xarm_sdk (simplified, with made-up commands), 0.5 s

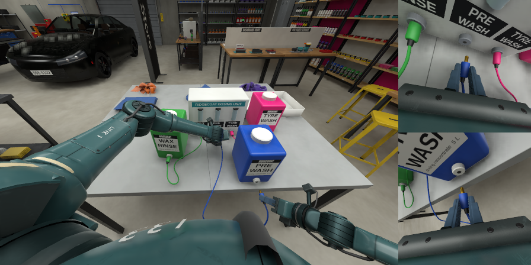R 393 -152 43, 47 56 -69, 26 -83 -50, 17. L 653 91 58, 66 1 -75, 29 -92 25, 17. Base. Head 18 42. Camera 109 26 587, 71 23 -67, 31 -95 0
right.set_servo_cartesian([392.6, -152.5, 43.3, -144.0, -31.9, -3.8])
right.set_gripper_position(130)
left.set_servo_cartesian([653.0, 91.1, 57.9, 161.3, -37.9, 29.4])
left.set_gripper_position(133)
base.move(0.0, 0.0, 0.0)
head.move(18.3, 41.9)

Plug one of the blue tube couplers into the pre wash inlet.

right.set_servo_cartesian([392.6, -152.5, 43.4, -144.0, -31.9, -3.8])
right.set_gripper_position(0)
left.set_servo_cartesian([673.3, 104.6, 52.8, 161.4, -37.3, 31.8])
left.set_gripper_position(2)
base.move(0.0, 0.2, 0.0)
